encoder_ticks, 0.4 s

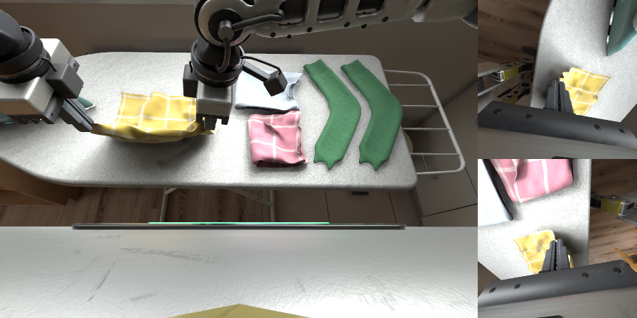R joints 86 13 -96 107 -95 73 3, 336 54 966, -4 18 -98, -100 -1 4, 2. L joints 114 70 -124 130 91 -78 148, 317 269 990, -4 0 -100, 100 0 -4, 2. Torso joints 475. Base. Head 0 66. Camera 99 0 1324, 41 0 -91, 0 -100 0
3021,2200,950,3261,970,2882,2086,2,3345,2845,641,3531,3087,1162,3729,2,475,0,0,2048,2048,2798

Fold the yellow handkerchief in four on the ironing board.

2980,2197,939,3209,999,2873,2022,1,3292,2777,639,3439,3121,1187,3691,3,475,0,0,2048,2048,2797
